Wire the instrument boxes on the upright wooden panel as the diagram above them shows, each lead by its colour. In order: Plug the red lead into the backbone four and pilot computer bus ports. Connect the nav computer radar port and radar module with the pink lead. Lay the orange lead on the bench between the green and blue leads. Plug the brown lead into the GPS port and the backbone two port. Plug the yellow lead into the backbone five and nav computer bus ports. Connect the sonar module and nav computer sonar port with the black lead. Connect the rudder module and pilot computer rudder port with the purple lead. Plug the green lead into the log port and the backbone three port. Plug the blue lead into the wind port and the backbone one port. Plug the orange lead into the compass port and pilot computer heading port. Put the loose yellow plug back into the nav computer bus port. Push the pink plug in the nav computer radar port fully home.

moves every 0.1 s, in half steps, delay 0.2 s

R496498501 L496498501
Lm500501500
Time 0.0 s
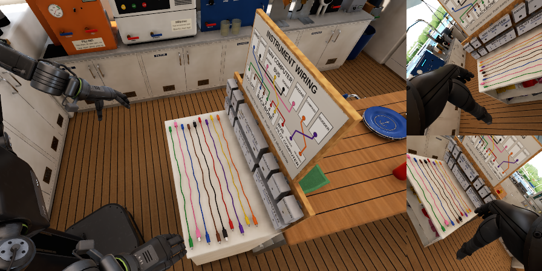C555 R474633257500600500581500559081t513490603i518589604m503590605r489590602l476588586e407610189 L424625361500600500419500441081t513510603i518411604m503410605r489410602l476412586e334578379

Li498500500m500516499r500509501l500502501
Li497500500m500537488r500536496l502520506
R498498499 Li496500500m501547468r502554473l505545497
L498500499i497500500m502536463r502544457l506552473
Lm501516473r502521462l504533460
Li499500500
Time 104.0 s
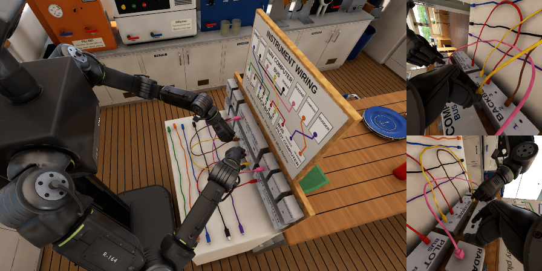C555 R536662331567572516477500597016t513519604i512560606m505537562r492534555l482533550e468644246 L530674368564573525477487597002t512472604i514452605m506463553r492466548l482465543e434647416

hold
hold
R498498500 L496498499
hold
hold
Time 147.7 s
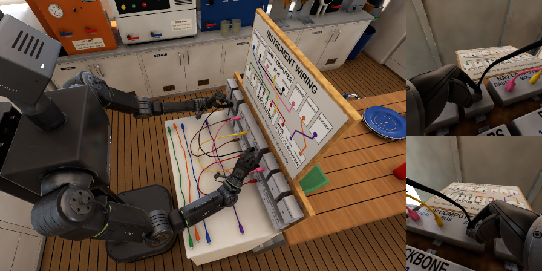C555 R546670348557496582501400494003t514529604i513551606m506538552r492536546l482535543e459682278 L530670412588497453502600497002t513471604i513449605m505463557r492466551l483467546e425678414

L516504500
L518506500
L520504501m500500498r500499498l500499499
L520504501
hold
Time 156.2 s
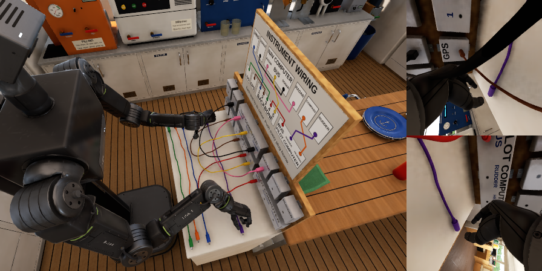C555 R537702284516572433597500523013t513522605i513558605m505536562r492534555l483532550e445674266 L505702417484572568403499477013t513479604i513443605m506464562r491467556l482467550e416673398

hold
R500504500 L498504500
R497524503500502500500 L498524500499504498500
R494546507 L497546497499506496500
R492552506 L497554497
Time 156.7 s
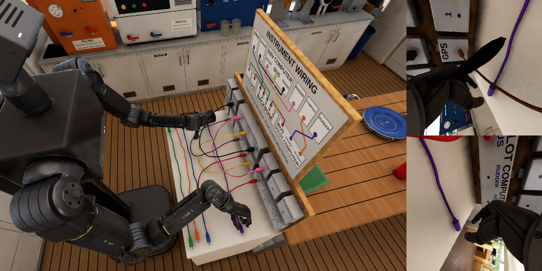C555 R537703284516572432597500523013t513522605i513558605m505536562r492534555l483532550e445674266 L505703417484572568403499477013t513479604i513443605m506464562r491467556l482467550e416674398

R495544505 L496546499
R496526501 L498528500
R498512500500502500500 L498512500
hold
Rt501499500
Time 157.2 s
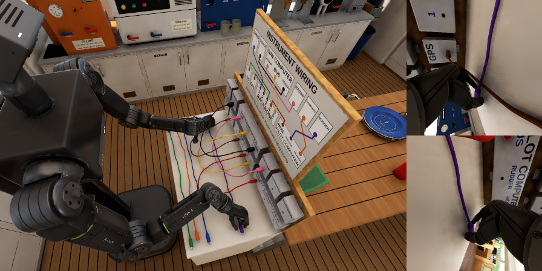C555 R536711285515572432598500522013t512522605i512558605m505536562r492534555l483532550e444674268 L505711417486572568402501479013t512479604i513443605m506464562r491467556l482467550e415674397

R498502500500500500500
Rt501503500i500497500 Lt501498500i500503500
Rt501505500i501495500 Lt501496500i500505500
hold
Rt501506500i501494500 Lt501496500i501507500
Rt501506500i501493500 Lt501496500i501507499
Ri501493500 Li501508499
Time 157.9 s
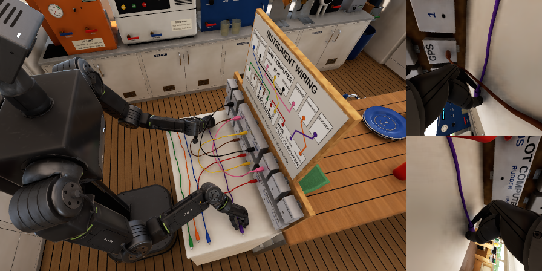C555 R536711285515572432598500522008t512526605i512557606m505536562r492534555l483532550e444674269 L505711417487572568402501480009t512476604i512444606m506464562r491467556l482467550e415674397

Rt500506499i501491499 Lt500496500i501509499
Rt500506500i501490499 Lt501496500
Rt501505498i502489497 Lt501499500i501504499
Rt502514494i503481493m500500498r500500498l500501499 Lt501491497i502513496m500500499r500500499
Rt503522490i505473488m501500497l500500498 Lt502482493i504522491m500500497r500500497l501500498
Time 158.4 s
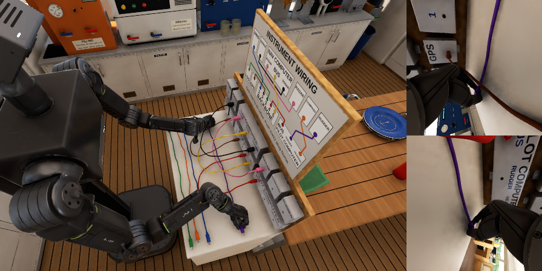C555 R536711285515572432598500522002t512531605i512554607m505536562r492534555l483532550e444674269 L506711417487572568402501480003t512472605i513448607m506464563r491467556l482467550e415674397

Rt503524489i505473488r500500498 Lt503476490i505528487
R499500498m500500497r500500498l500500498 L496500499m500500497
R498488500m500500497r500500498l501500498 L496486499m500500497r500500498l501500498
R496468499r500500498 L496468499r500500498
R487430501t503520491i504477490m500500497r500500498l501500498 L489430493m500500497r500500498l500500498e495502497
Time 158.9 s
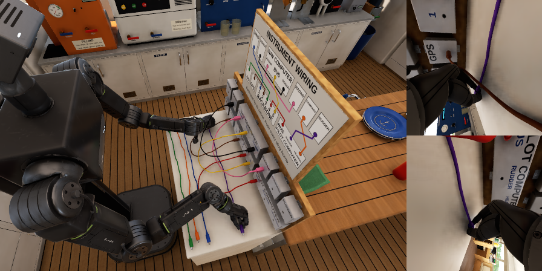C555 R536711285515572432598500522000t512532604i513552606m505537559r492534552l482533547e444675268 L505711417487572568402501480001t512470604i513450606m506463559r492467553l482467548e415674397

R471402499500498500500t502513495i502484494r500500498l500500498e479506501 L476404490500502500500t502483494i502519492r500500498l500500498e482506488
R438406491500494500500t502512496i502485495m500500497r500500498e449512490 L441406480500506500500t502485495i502517493m500500497r500500498e452512485
R405428484500488500500t502516495i503483494r499500498l500500498e413518485 L405426475500510500500t503483494i500519492r500500498l500499498e416518480
R379454473500480500500t502519493i503481493m500500498r499501498l500501499e383516466 L378454469501518502500t504481493i497520491m500500498r500499498e381518474
R367472470498474500500t502521491i504479491m500501498l500501499e358506458 L368470468501524502500t505478491i502523489m500499498e357510470
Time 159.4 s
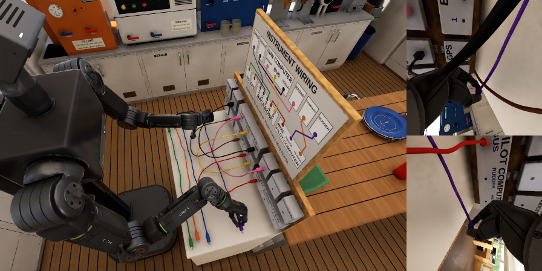C555 R530697285516572433597500524001t513530605i513551606m505537555r492534550l483533545e437676266 L500697414488573568402501482001t509471604i517451606m506463555r492467550l482467545e407676395

R364484468498466500500t502523490i504476490e345492444 L363486470502532500500t505476490i504526487r500499499l500499499e341496470
R366492468498460500500t503524489i505474488r500501499l500501499e335472442 L365492470502536500500r500499499e327478473
R368496468498456500500e340450421 L365498470502540500500t505477490e322458486
R377494471498456500500r500501499e361430403 L376496466502540500500r500499499e335440510
R420472481500468500500 L416484447502538500500e388452512
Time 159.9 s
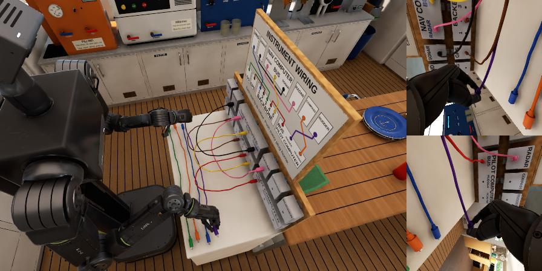C555 R503692279532572439589500546001t513531605i514551606m506538553r491535548l482534543e404674255 L473692408503573569400501503001t509471604i514451606m506462553r492465548l482465543e373675390

R473450494500482502500 L465472422500532500500e452478501
R530438505500488502500 L513474400500532502500e510506486
R563440511500486502500 L543486389500536502500
R579444515500478500500t502517493i503481492 L556498384500538502500t504477490r499499499
R579448513500472500500t502515495i503483494 L559502380500540500500
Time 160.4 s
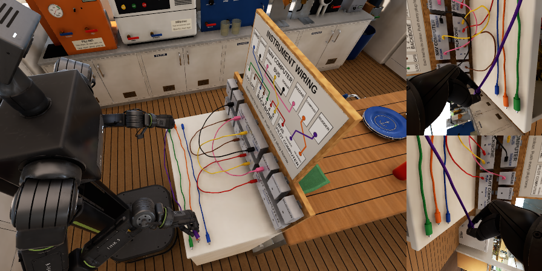C555 R492685276542572445579500561001t513531605i513551606m506538553r491536547l482535543e397668244 L461688396519572567404501527001t509471604i514451606m506462553r492465547l482465543e360669391

R573452511500466500500t502518493i503481492e605484449 L557504380498538500500e571530486
R568458510500464500500t502520491i503478491e596470441 L557506382498538500500e577526489
R564464509500464500500t503523490i503476490e586462440 L559510382498536500500
R562466509500464500500t504525488i504475488 L561510383498538500500t511478492e588520492
R558470508502464499500 L562512385498536500500e597516498
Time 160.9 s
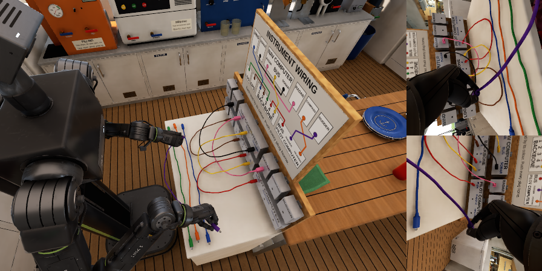C555 R510673280553572456563501577001t512531605i513551606m506538553r491536547l482535543e423665234 L475688368537572558416500554000t503469603i514453606m506462553r491464547l482465543e377676385

R554472507502464499500 L564512388500536500500
R552476506502464499500t504524489 L567512391498536500500t514478491i503522488
R550478506500464500500 L571512392498536500500
R548482505500464500500 L575512392498536500500e613494490
R546486505502462500500 L580512398498536500500e619488491
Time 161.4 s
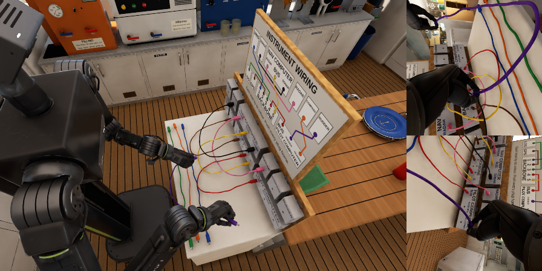C555 R523668282563572471541501591001t513531604i513551606m506538553r491536547l482535543e436656225 L490691344551572548432500573000t502470603i515455605m506462553r491464547l482465543e397679382

R546490505502462500500 L585512403498534500500t515477491i503521489e618480487
R545494502502464499500 L590512408498534501500e612472477
R545498500502464499500 L593512413498534501500e626458489
R543502500502464499500 L598512418498534500500e641442503
R545504500500464500500 L606514427498532500500t516476491e652422509
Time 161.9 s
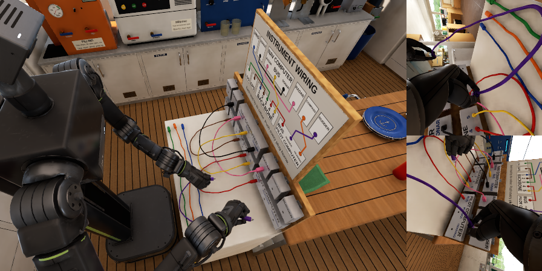C555 R533666283568572487518501598001t513531604i513551606m506538553r491536547l482535543e445648220 L506693324560572536449500586000t502470603i514455605m506462553r491464547l482465543e416676379

R545508500500464500500 L612514436498530500500e652404501
R547512501500464500500 L617514448498530501500e643388485
R545514500502466500500 L616512460498526501500e628378465
R538512503500472498500 L602506477e598388451
R528508505500480498500 L580500490498508500500e566410448
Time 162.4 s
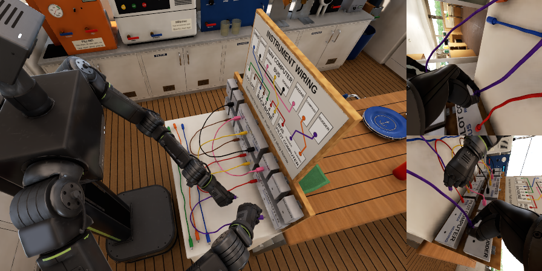C555 R543667283569572505492500600001t514531604i513551606m506538553r491536547l482535543e453643221 L529697307566572521470500595001t506472604i514454605m506462553r491464547l482465543e446660377

R516504504 L549494501e535444463
R505500503500496500500t501517493i503481493 Lt505474489i504522489
Rt500511496i502487496l500501500
Rt500512496 Lt500480493i503516494
Lt499487496i501510497
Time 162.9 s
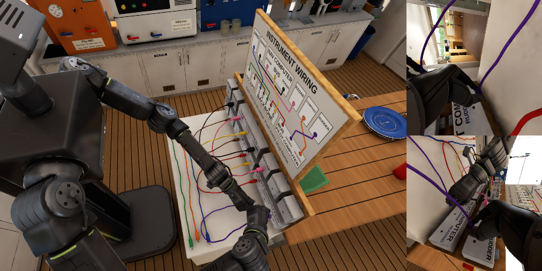C555 R549669284568572516478500597001t514531605i513551606m506538553r491536547l482535543e459645226 L545698304567572516477500597003t514473605i514453605m506462553r491464547l482465543e459644369

Lt500486496i500511496
Lt503488496
R495498503 Li500513495
R495498505 L493496503
hold
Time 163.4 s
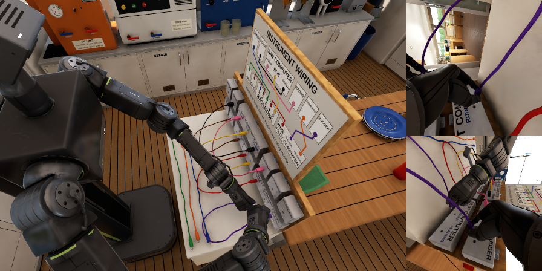C555 R550669284568572516478500597002t512530605i513551606m506538553r491536547l481536543e459645226 L545698304567572515477500597002t509472604i515451606m506462553r491464547l482465543e460643369

hold
L495498503
Lt502487496
Rt502513496
hold
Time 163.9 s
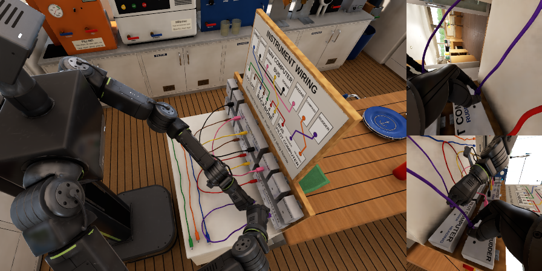C555 R549669284568572516478500597002t512530605i513551606m506538553r491536547l481536543e459645226 L544698304567572515477500597003t509472604i513451606m506462553r491464547l482465543e459644370

R498496501 L498496501
Re504504501 Le504504501
Re504510499 Lt502488496i503513495e505508505
Re507516497 Le506516510
R498496501e507518497 Le508520510
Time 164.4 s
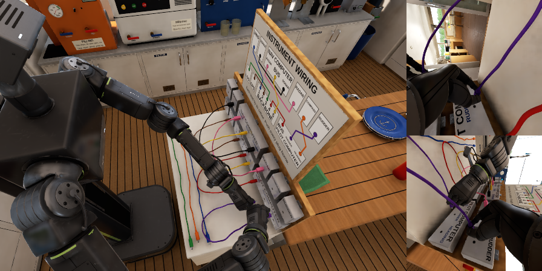C555 R549669284568572516478500597002t513530605i513552606m506538553r491536547l481536543e460645226 L544698304567572515477500597002t508472604i514452606m506462553r491464547l482465543e460644371

Re509522498 Le507522512
Re509524496 L498496501e509526514
Re511528496 Li500511496e509528514
Re511530496 Le511532515
Re513534499 Le511532515
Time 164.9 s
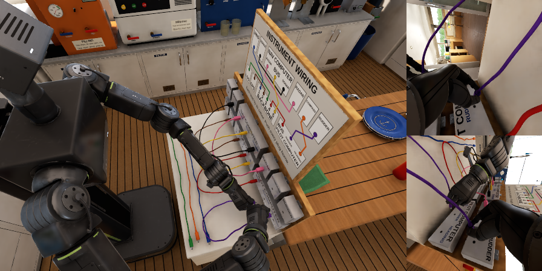C555 R549669284568572515478500597002t513530605i513552606m506538553r491536547l481536543e461650225 L544698304567572515477500597002t507472604i516453606m506462553r491464547l482465543e461650374

Re513534499 Le511532513
Re515534499 Le511532513
Re515534499 Le512532511
Re516536500 Le512532511
Re516536502 Le512532509
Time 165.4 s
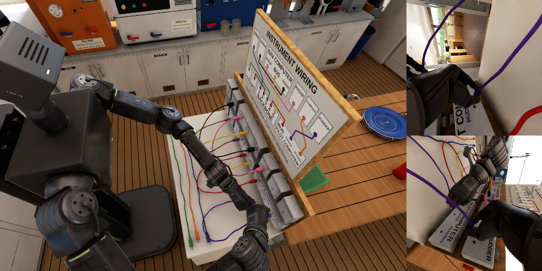C555 R549669284568572515478500597002t513530605i513552606m506538553r491536547l481536543e463657224 L544698304567572515477500597002t507472604i515452606m506462553r491464547l482465543e464657377

Re516536502 Le512530509
Re518536504 Le511530507
Rt503513496e518534504 Le511528507
Re516532504 Le509526504
Re513528505 L498498501e507522504
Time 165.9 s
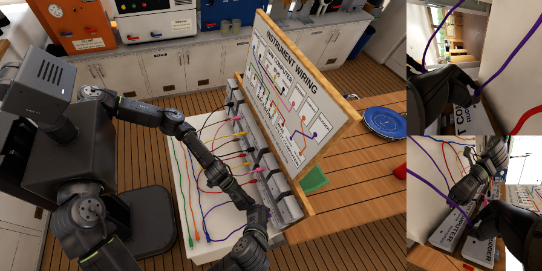C555 R549669284568572515478500597002t513530605i513552606m506538553r491536547l481536543e466663224 L544698304567572515477500597002t507472604i515452606m506462553r491464547l482465543e466662379

Re511524505 Le506520501
R498500501e511520505 Le506516501
Re509516504 L498500501
L498500501
Re505508503 Le500506498
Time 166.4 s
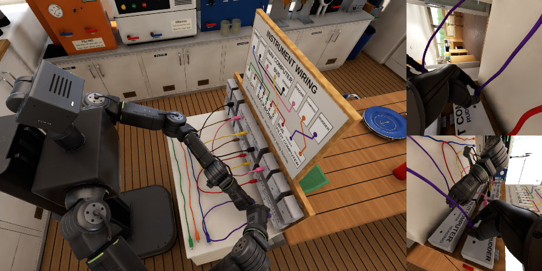C555 R549669284568572516478500597002t514530605i513552606m506538553r491536547l481536543e469669225 L544698304567572515477500597002t507472604i515452606m506462553r491464547l482465543e468668381

hold
hold
hold
Rt501513495
hold
hold
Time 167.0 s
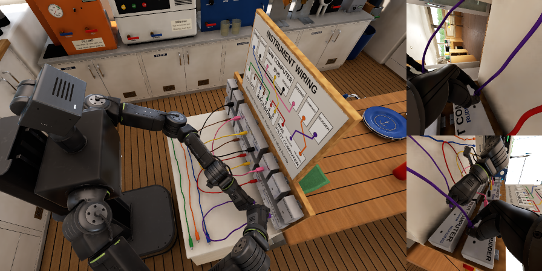C555 R549669284568572516478500597002t514530605i513552606m506538553r491536547l481536543e469670225 L544698304567572515477500597002t507472604i515452606m506462553r491464547l482465543e468669381

hold
hold
hold
R518496504500498500500e518490512 L515500506500488498500e505490487
R535496506500496502500e532480522 L531500509501478494500e508478475
R545496509499494504500e537476525 L540500512501474494500e508474467
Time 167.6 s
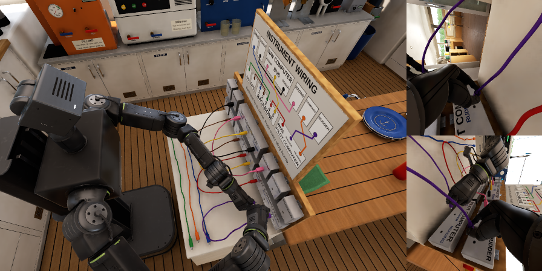C555 R550669284568572516477500597002t514530605i513552606m506538553r491536547l481536543e470670225 L545698304567572516476500597002t507472604i515452606m506462553r491464547l482465543e468668380

R537496507t501515494i502484494e531478524 L535498508501478494500t504486496i501514494e505478468
R521496505t501518493i503482493e521486515 L521498507501484496500t505483495i502517493e504486476
Rt501520492i503480492 Lt505481493i502519491
R500496502t501513496i502487496 Lt505483495i500515494
Lt506491498i495508497
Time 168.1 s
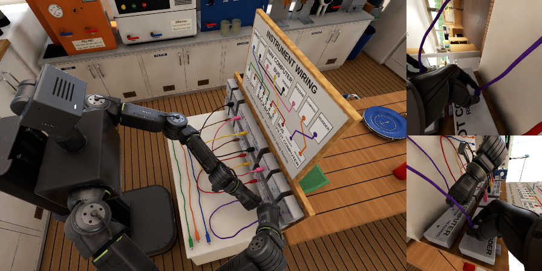C555 R557669285566573517475500597002t513531604i513551606m506538553r491536547l481536543e475666229 L552698306566570527462500592000t505469603i520454606m506462553r491464547l482465543e469664375

Lt510492498i498509496
Li501512495
Lt509489497
hold
Lt505487496i501511496
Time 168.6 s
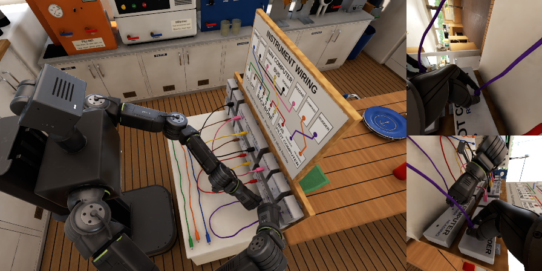C555 R557669285566573517475500597002t513531605i513552606m506538553r491536547l481536543e475666229 L552698306566570527462500592002t507472604i515452606m506462553r491464547l482465543e469664375

hold
hold
hold
hold
Lt503487497
hold
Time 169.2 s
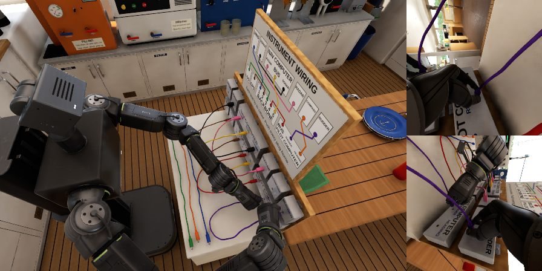C555 R557669285566573517475500597002t513531605i513552606m506538553r491536547l481536543e475666229 L551698306566570527462500592002t508472604i515452606m506462553r491464547l482465543e469664375

L496496499t503489497i501510496
Lt503490497i500509497e500494498
L495498497r500500501e503488497
Lt503491497m500500501e504484499
L496498499t503492498
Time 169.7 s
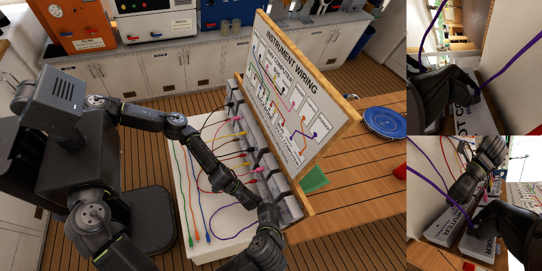C555 R557669285566573517475500597002t513531605i513552606m506538553r491536547l481536543e475666229 L551698306566570527462500592003t508472604i514451606m506462553r491464547l482465543e469664375

Li502509497r500500501l500500501
Lm500500501
hold
Lm500500501
hold
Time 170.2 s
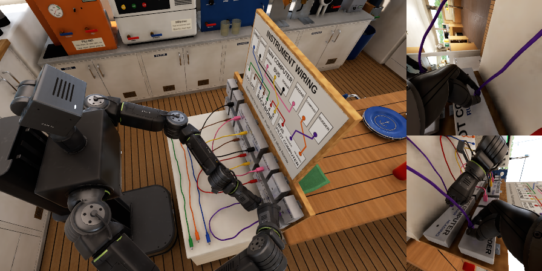C555 R557669285566573517475500597002t513531605i513552606m506538553r491536547l481536543e475666229 L551698305566570527462500592003t508473604i514452606m506462554r491464548l481465544e470662375

Li500507498
hold
L500498502498498500500
R499500504e504492501 L504500501499494498500
R503500507500500502500e506488501 L506500501
R505500505e506486501 L506500501500496498500
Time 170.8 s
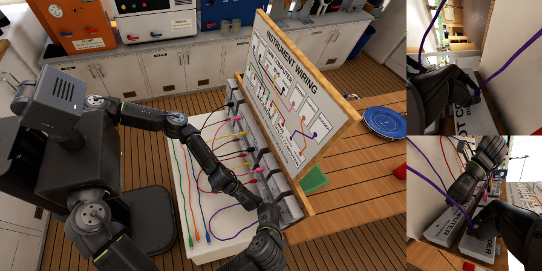C555 R557669285566573517475500597002t513531605i513552606m506538553r491536547l481536543e475666229 L551698306566570527461501592003t508472604i513451606m506462555r491464548l481465544e470662375

R507498504e509488504 L505500503
R509498504e508494508 L507498504
Rt500513495 L505498503
R505498503t500516494i502484494
Rt500518493i503481493 Lt502491498i501510497r500501501
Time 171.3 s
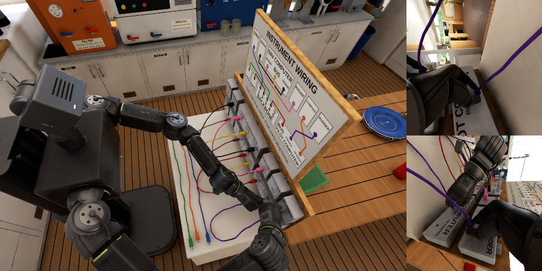C555 R559669286565574517475500597002t514531605i513552606m506538553r491536547l481536543e476663229 L553698305566569529459501591003t508472604i513451606m506462555r491464548l481465544e470662373

Rt500520491i503479491 Lt502489497i502511496l501500500
Rt501522490i504477490 Lt502488496i502512495m500500499r500500499
Rt501525489i500474488 Lt502485496i502513495l500500499
Rt502524489 Lt503484495i502513495
Lt503484495i502514495m500500499r500499499
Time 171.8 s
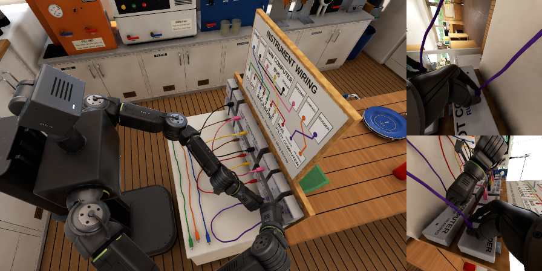C555 R559669286565574517475500597000t514532604i518551606m506538553r491536547l481536543e477663229 L553698305566569529459501591003t508473604i514453605m506462554r491465549l482465544e470662373

Rt504524489
Lt503485495
Li503514494
Rt503523490i503475489 Lt504479492i504519491
R501498502 L501500502t504477491i503520490
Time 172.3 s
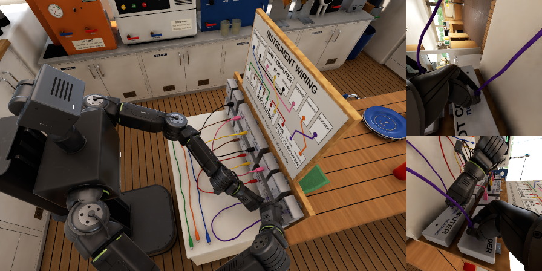C555 R559669286565574517475500597001t513531604i515551606m506538553r491536547l481536543e477663229 L553698306566569529459501591003t507473604i513453606m506462553r491464547l481465543e470662373

R504498501t503522490i503476489 L504500501t505476491
R508498502 L505500503t506477492i503519491
R512500503 L509500506
R514502501i503477490 L513502507
R516502502 L515504508
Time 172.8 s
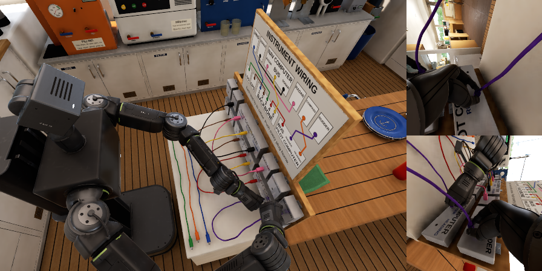C555 R559669286565574517474500597001t514531604i514551606m506538553r491536547l481536543e477663230 L554698306566569529459501591001t506473604i515455605m506462553r491464547l481465543e470662373

R520502503 L519504509i502517492
R519502505 L518504510
R519500505t500521491 L518502510t511477492
R517502506 L518502512
R515504506 Li503513494
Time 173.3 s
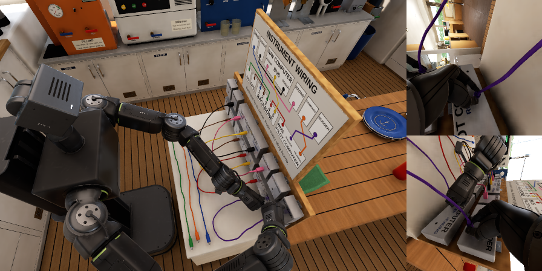C555 R561669286565574517474500597000t517532604i516552606m506538553r491536547l481536543e479663232 L555698306566569528459501591000t502473604i514458604m506462553r491464547l481465543e470661371

R509504504 L514502511t512476492i503515492
R501502502 L506502508
R498502501 L503502505
L503502505
L503500505
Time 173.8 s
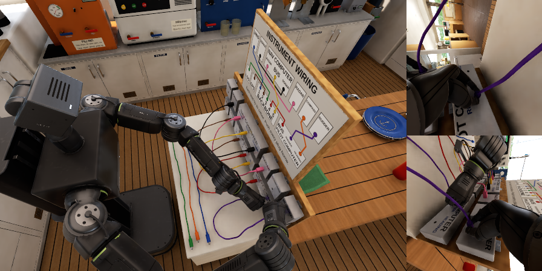C555 R561669286565574517474500597000t516532604i516552606m506538553r491536547l481536543e479663232 L555698306566569529459501591001t503474604i515458604m506462553r491464547l481465543e470661371

hold
hold
L503500505
L503498503t511479493i502513494
Lt511481495i502510496
Lt510483496i501509497
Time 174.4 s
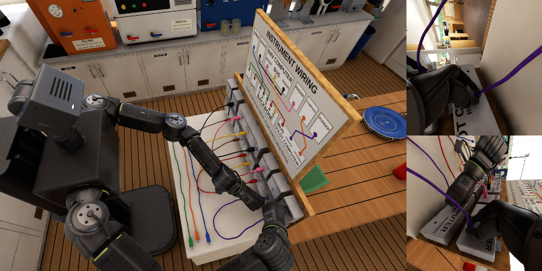C555 R561669286565574517475500597001t515532604i515552606m506538553r491536547l481536543e478663231 L555698306566569529459501591001t503474604i515458604m506462553r491464547l481465543e470661372

Lt509485496i500509496
Lt507487497i499509496
hold
Lt506487497i501509496
L503500505t506487497i501508497
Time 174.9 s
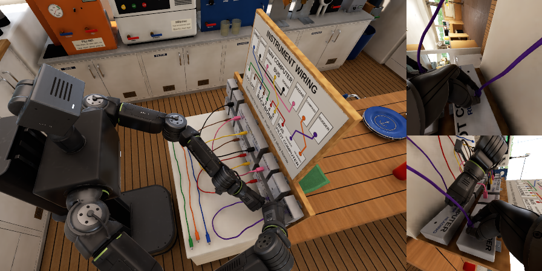C555 R561669286565574517475500597001t515532604i515552606m506538553r491536547l481536543e478663231 L555698305566569529459501591003t506474604i515455605m506462553r491464547l481465543e470661371

hold
Lt505488497
hold
Lt503491498i500506498
L500498502t501497499i500502499
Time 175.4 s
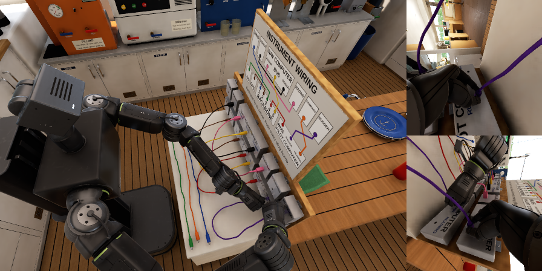C555 R561669286565574517475500597001t515532604i515552606m506538553r491536547l481536543e478663231 L555698306566569529459501591004t506475604i515454605m506462553r491464547l481465543e470661371

L498498501t500501500i500499500
Lt500501500i500499500
L497498503t500502500i500498500
L492498506t500502500i500498500
L487498509t502505500i500493500m500500501r500501501l500500501
L488498507t504503500i499493500m500501505r500500503l501501503
L491498504t505500500i498494500m500500505r500502505l500501502
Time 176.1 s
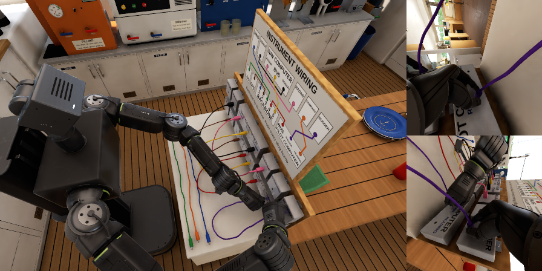C555 R561669286565574517475500597001t515532604i515552606m506538553r491536547l481536543e478663231 L554698306566569529459501591009t506478605i515450605m506462553r491464548l481465543e470661373

Lm499500505r500501503l501501504
Lt503498500m499500505l500500503
Lm500501503r500500502
Lm500500503
Ll500500501
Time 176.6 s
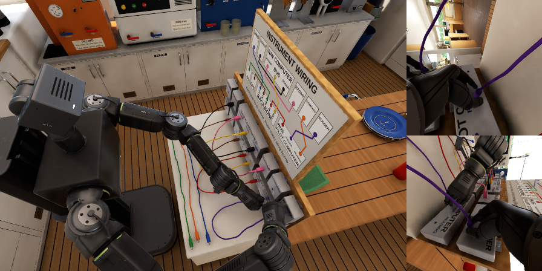C555 R561669286565574517475500597001t515532604i515552606m506538553r491536547l481536543e478663231 L554698306566569529459501591012t512478605i513444605m505463560r491465552l482466548e470662374

L500498502m500500501r500500502
L501500502
Ll501500501
Lr500501501
hold
Ll500501500
hold
Rt500520491i502476489 L498498501500508500500l500501500
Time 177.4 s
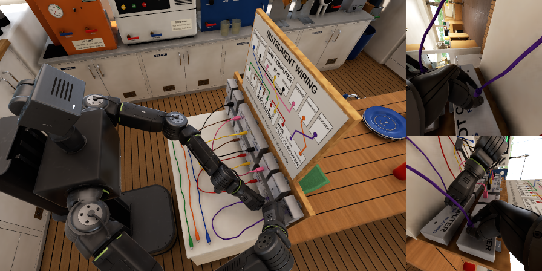C555 R561669286565574517475500597001t515532604i515552606m506538553r491536547l481536543e478663231 L554698307566569529459501591011t512478605i513444605m505463562r492467556l482467550e470662374

L497498503500520500500
L495500505500532500500
L496502507502536500500
L497502505502532500500
L497500503500520500500
hold
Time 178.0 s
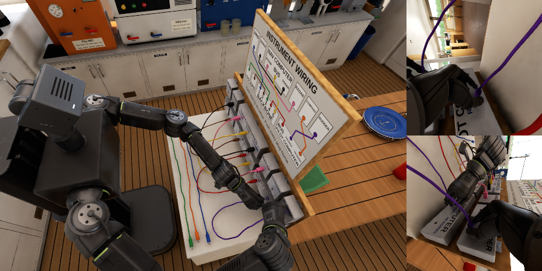C555 R561669286565574517475500597001t515531604i513552606m506538553r491536547l481536543e478663231 L554698307570569519473501596011t512478605i513444605m505463562r492467555l482467550e470661378

hold
hold
Lt500497500i499503500
L498502500t500495500i500505500
Lt500495500i500505500
Lt500495500i501506500
